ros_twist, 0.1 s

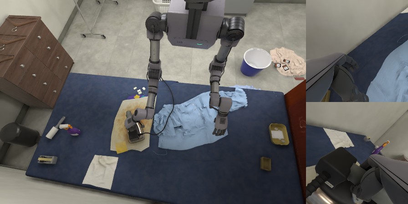R 548 -342 134, 0 0 -100, 50 -86 0, 7, tips 16 30 122, 21 57 126, 5 46 121, -11 49 122, -31 60 110. L 447 273 230, 0 0 -100, -100 -6 0, 75, tips 15 -2 124, 25 -92 125, 5 -92 125, -15 -91 122, -37 -91 108. Base. Camera 856 10 1418, -40 -17 -90, -22 97 -8

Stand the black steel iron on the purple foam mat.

right_twist: {linear: {x: 0.004, y: -0.003, z: -0.049}, angular: {x: 0.00, y: 0.00, z: 0.00}}
right_gripper: {position: 0.000}
right_thumb: {thumb_x: 0.000, thumb_y: 0.000, thumb_z: 0.000}
right_index: {index_x: 0.000, index_y: 0.000, index_z: 0.000}
right_middle: {middle_x: 0.000, middle_y: 0.000, middle_z: 0.000}
right_ring: {ring_x: 0.000, ring_y: 0.000, ring_z: 0.000}
right_little: {little_x: 0.000, little_y: 0.000, little_z: 0.000}
left_twist: {linear: {x: 0.000, y: 0.000, z: 0.000}, angular: {x: 0.00, y: 0.00, z: 0.00}}
left_gripper: {position: 0.076}
left_thumb: {thumb_x: 0.000, thumb_y: 0.000, thumb_z: 0.000}
left_index: {index_x: 0.000, index_y: 0.000, index_z: 0.000}
left_middle: {middle_x: 0.000, middle_y: 0.000, middle_z: 0.000}
left_ring: {ring_x: 0.000, ring_y: 0.000, ring_z: 0.000}
left_little: {little_x: 0.000, little_y: 0.000, little_z: 0.000}
cmd_vel: {linear: {x: 0.000, y: 0.000}, angular: {z: 0.00}}
